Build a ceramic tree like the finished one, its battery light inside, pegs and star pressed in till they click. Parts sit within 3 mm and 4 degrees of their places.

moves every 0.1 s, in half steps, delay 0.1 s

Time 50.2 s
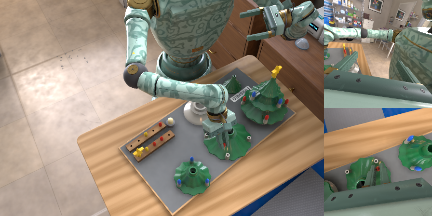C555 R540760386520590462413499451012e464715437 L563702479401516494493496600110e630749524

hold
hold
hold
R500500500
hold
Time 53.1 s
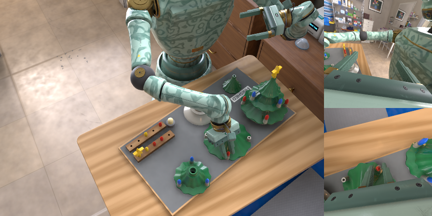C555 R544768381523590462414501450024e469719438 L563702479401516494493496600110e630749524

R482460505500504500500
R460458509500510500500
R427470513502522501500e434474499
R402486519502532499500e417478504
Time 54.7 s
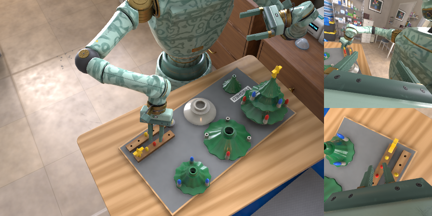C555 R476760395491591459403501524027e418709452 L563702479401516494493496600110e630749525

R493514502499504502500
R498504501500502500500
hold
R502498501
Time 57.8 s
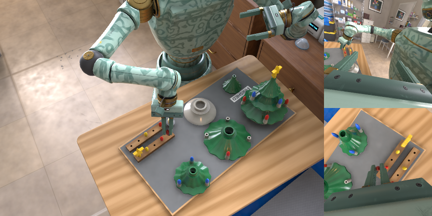C555 R491754399497591458400500506012e424708448 L563702479401516494493496600110e630749525

R606500528500466500500
R603506527500468500500
R595514524500470500500e560498474
R580524520500474500500e548494481
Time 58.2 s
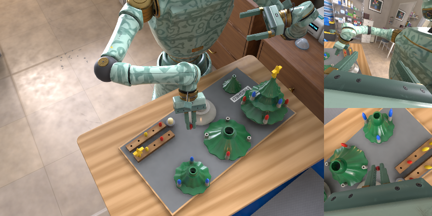C555 R513756405507591459402499482012e437710441 L563702479401516494493496600110e630749525

R558528515499478498500e534504490
R538526512499484498500
R522520509501490498500
R511510503
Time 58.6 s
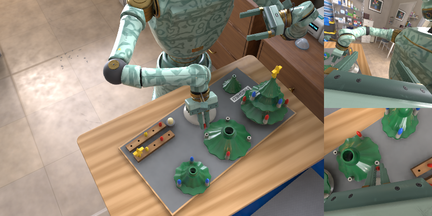C555 R525761408513591460405500468012e446710439 L563702479401516494493496600110e630749524

hold
hold
R498498501
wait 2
R501504490
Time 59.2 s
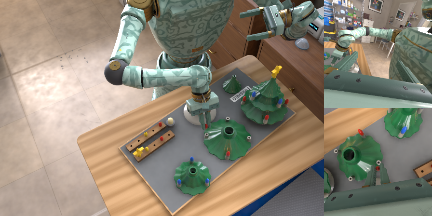C555 R525762408514591460405500468012e446711439 L563702479401516494493496600110e630749524

R504510480
R504514480
R503516489
R502518494
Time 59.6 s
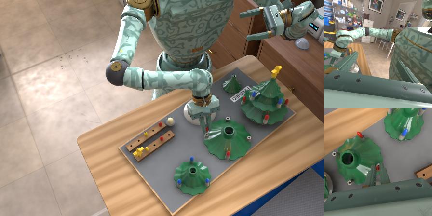C555 R526764405514591461405500468012e447712438 L563702479401516494493496600110e630749524

R501520498
R499522502
R499522502
R499520502
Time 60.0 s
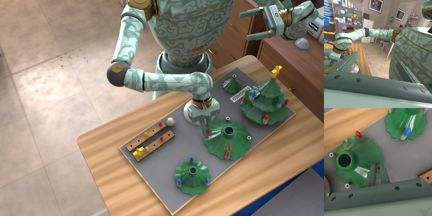C555 R526767404514590460405500468012e448714439 L563702479401516494493496600110e630749525

hold
hold
R498506501
R498500501
hold
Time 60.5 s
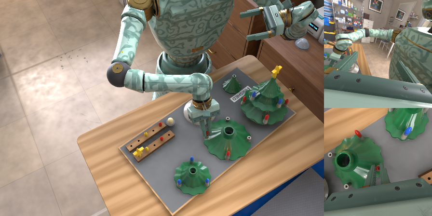C555 R526768404514591460405500468012e448715439 L563702479401516494493496600110e630749525

R499498502500500500512
hold
hold
hold
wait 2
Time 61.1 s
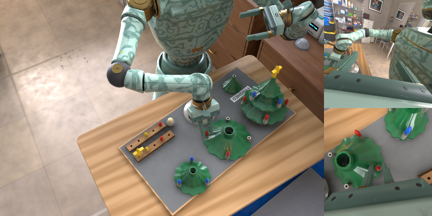C555 R526768404514591460405500468024e448715439 L563702479401516494493496600110e630749524

R499486502
R498470501500500500503
R485452500
R469446499500504500500
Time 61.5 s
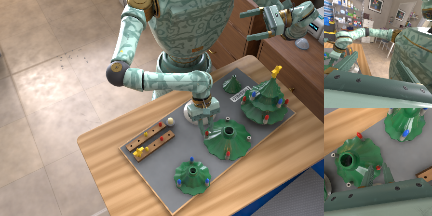C555 R526764404514591460405500468027e447713439 L563702479401516494493496600110e630749524

R439452496500508500500
R412468494502510501500
R395486495502512501500
R393498495500514500500
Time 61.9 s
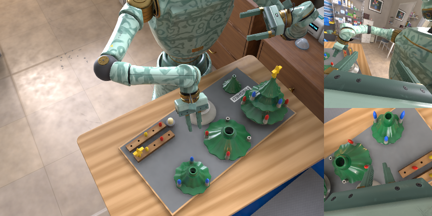C555 R511755403512591460404501473027e437708441 L563702479401516494493496600110e630749524

R395506494500512500500
R402514493502512501500
R420524497502510501500
R440530497500508500500
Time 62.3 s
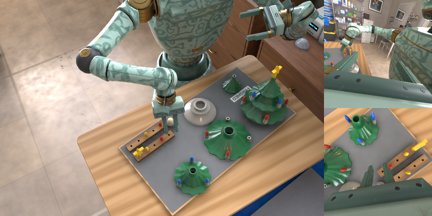C555 R490757402508591459402501482027e420707450 L563702479401516494493496600110e630749525

R461528499499506502500
R477520499
R489510501
hold
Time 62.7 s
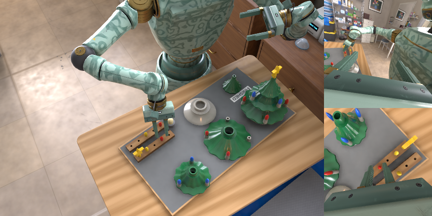C555 R482763401506591459401500485027e415709455 L563702479401516494493496600110e630749524

hold
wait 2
R500508500
R500518500
R500528500
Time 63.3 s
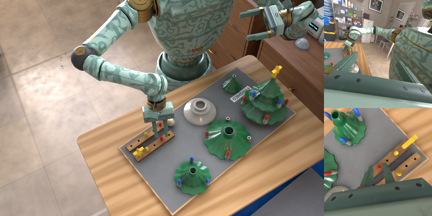C555 R482764401506591459401500485027e414709455 L563702479401516494493496600110e630749524

R500532500
R499528502
R501520502
hold
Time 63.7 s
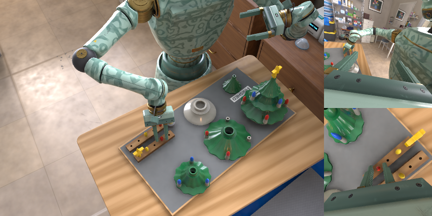C555 R482770401506591459401500485027e415711455 L563702479401516494493496600110e630749524

R499502502
hold
R499498502500500500473
R500498500
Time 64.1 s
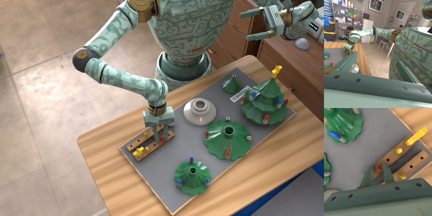C555 R482771401506591459401500485024e415712455 L563702479401516494493496600110e630749524

hold
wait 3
R499488502
R501474502
R513466506500498500500
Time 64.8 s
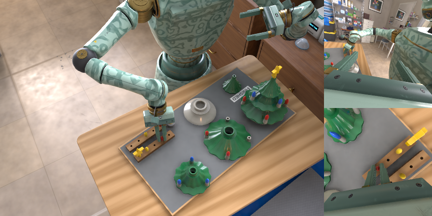C555 R482770401506591459401500485012e415712455 L563702479401516494493496600110e630749524

R528466511500494500500
R556474521500486500500e526490476
R583482529500480500500
R598488536500476500500
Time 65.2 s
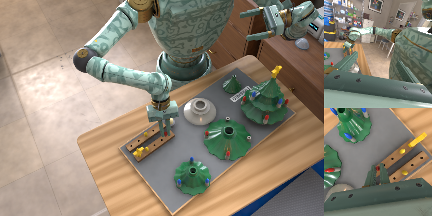C555 R489764403508591459402500480012e417709453 L563702479401516494493496600110e630749524

R602492537500474500500
R600496536501472498500
R601498539501472498500
R601498539500474500500
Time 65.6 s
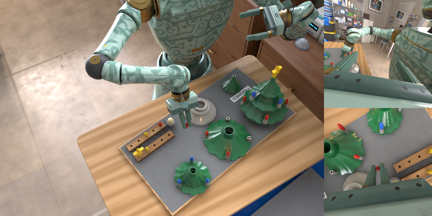C555 R510762411516591462407500462012e430711445 L563702479401516494493496600110e630749524

R600498536500474500500
R598498536500474500500
R592498536501474498500
R578498532499478498500
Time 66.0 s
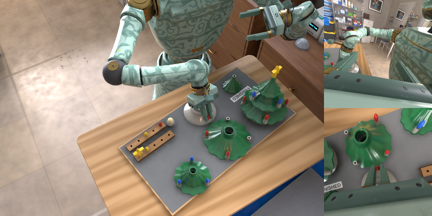C555 R528762418522591465415500447012e447712439 L563702479401516494493496600110e630749524

R563500525498482499500
R545500518500488500500
R528498511500494500500
R513498506501496498500
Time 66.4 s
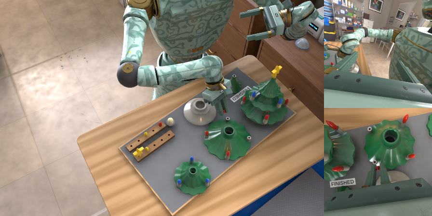C555 R545762424527591469424500435012e458713437 L563702479401516494493496600110e630749524

hold
R499500502500500500500
hold
hold
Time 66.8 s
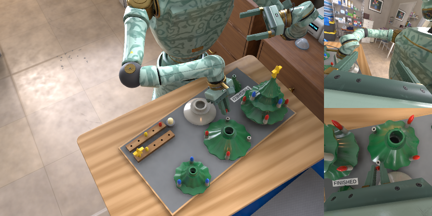C555 R547762425528591470425501433012e459713437 L563702479401516494493496600110e630749524

R500498500
hold
hold
R506504493
R513508485
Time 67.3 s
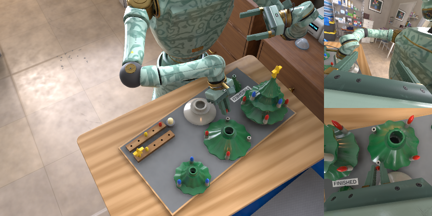C555 R547762424528591469425500434012e460713437 L563702479401516494493496600110e630749524

R513514485
R510516488
R504520495
R500520500501500498500
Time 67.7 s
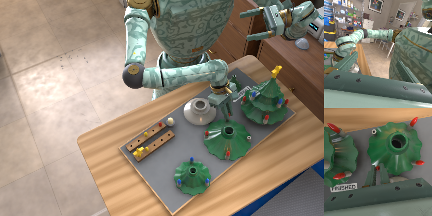C555 R549765421528591469425500434012e462715437 L563702479401516494493496600110e630749524

R499520502
R500522500
R500520500
hold
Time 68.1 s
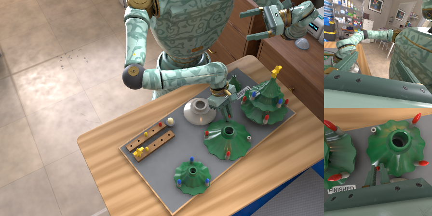C555 R549768421529591469425501434012e462717437 L563702479401516494493496600110e630749525

hold
R500506500
R500500500
hold
R500500500500500500512
hold
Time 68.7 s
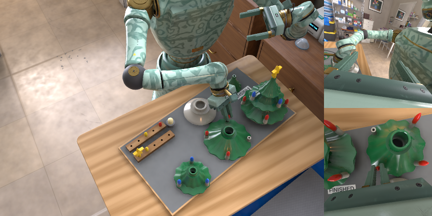C555 R549768421528591470425501434012e462717437 L563702479401516494493496600110e630749524

hold
R499498502
hold
hold
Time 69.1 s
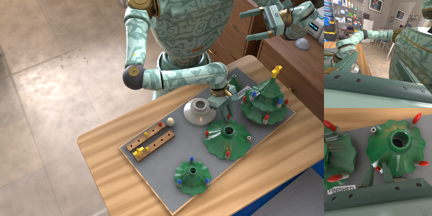C555 R549768421528591470425501434024e462717437 L563702479401516494493496600110e630749524

hold
R500486500
R496470501500500500514
R483452501500504500500
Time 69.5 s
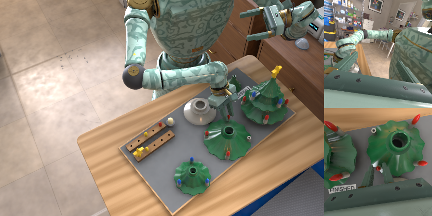C555 R549766421529591470425501434024e462716437 L563702479401516494493496600110e630749524

R466442500500508500500
R437448500502516501500
R410464500501522502500
R394482499501524502500
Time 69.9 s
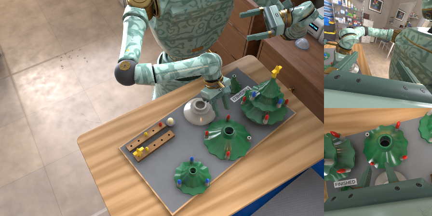C555 R540756421526591468420501440038e456710437 L563702479401516494493496600110e630749524

R388494498502524501500
R388500498504524501500
R387502499503524503500
R391508501501524502500
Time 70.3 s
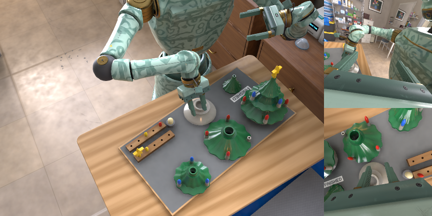C555 R517754421519592465411501455038e436708441 L563702479401516494493496600110e630749525

R396516500501524502500
R413526499501520502500e435496543
R434530499501516502500
R456524499502512501500
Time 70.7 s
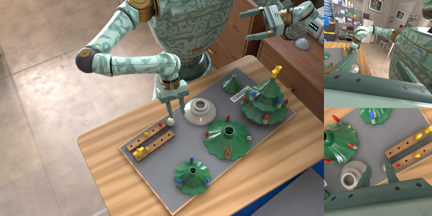C555 R497758420513592463405501469038e420707451 L563702479401516494493496600110e630749525

R472518502502508501500
R487510502
hold
hold
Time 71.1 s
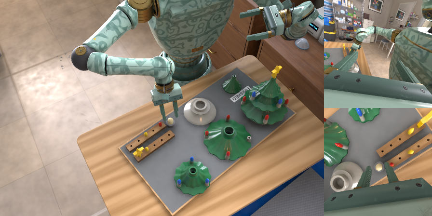C555 R492761420511592463403501474038e415708454 L563702479401516494493496600110e630749525

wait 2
R500508500
R500518500
R499526502
R499530502
R499526502
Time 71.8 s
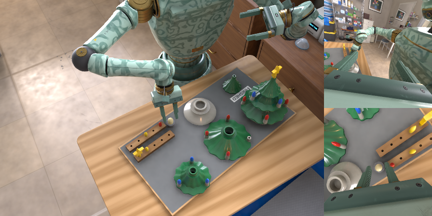C555 R491765420510593463404500474038e415709455 L563702479401516494493496600110e630749525

R500518500
R500508500
hold
hold
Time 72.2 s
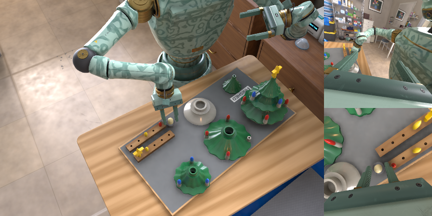C555 R491769420510592463404500474038e416711455 L563702479401516494493496600110e630749525

R499498502500500500477
hold
hold
hold
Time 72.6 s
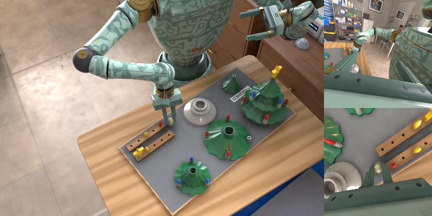C555 R491769420510592463404500474021e416711455 L563702479401516494493496600110e630749525

hold
R500500500500500500494
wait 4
R499486502
R501472502
R517460512500494500500
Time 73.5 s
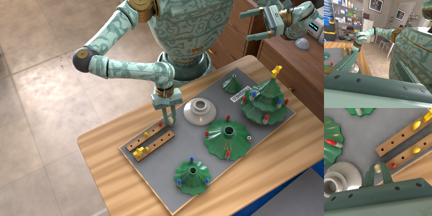C555 R491767421510593463403500474020e415711455 L563702479401516494493496600110e630749525

R539454524500486500500
R560448537500480500500
R574446545500474500500
R578448546500472500500
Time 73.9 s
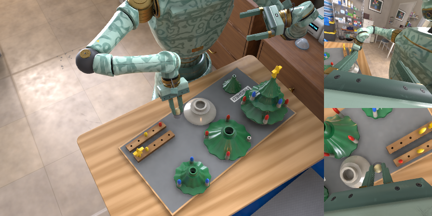C555 R501758426514592465407500463020e420708451 L563702479401516494493496600110e630749525

R575450548500474500500
R565458541500478500500e558476467
R553466533500480500500
R537476524500486500500
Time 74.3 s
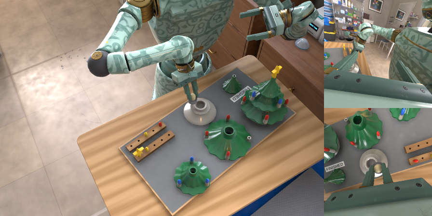C555 R514749434520593467414500449020e432704443 L563702479401516494493496600110e630749525

R524484516500492500500
R512492508
hold
hold
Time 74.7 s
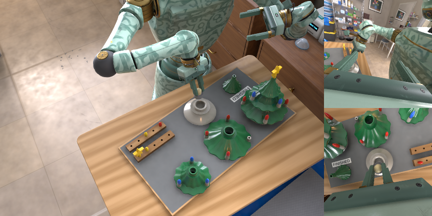C555 R520745438522593469418500443020e438702440 L563702479401516494493496600110e630749525

hold
hold
R502508499
R504520495501500498500
R507532490
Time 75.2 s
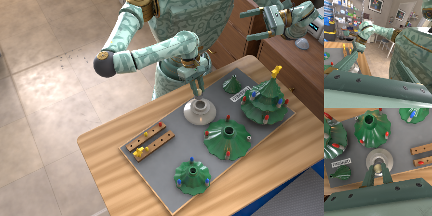C555 R521747438522593469418500443020e438702440 L563702479401516494493496600110e630749525

R510540486
R509538490501498498500
R506532495
R500526500
